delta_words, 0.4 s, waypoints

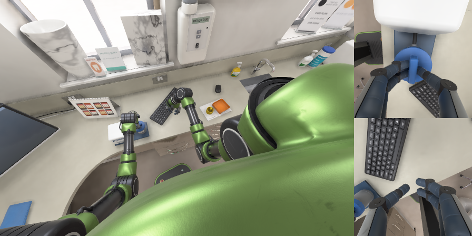R -26 774 457, 0 100 0, 99 0 -12, 13, tips 0 -16 145, 12 14 146, -12 14 146. L -297 826 374, 0 100 0, -30 0 95, 10, tips 0 13 144, 12 -14 146, -12 -14 146. Base. Head -27 62. Camera 949, 0 89 46, 100 0 0

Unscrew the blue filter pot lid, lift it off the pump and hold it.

R right 0 tipaway 0t500500500i500500500m500500500 L up 1 ccw 12 close 10t500476488i500521490m500521490 B500500500
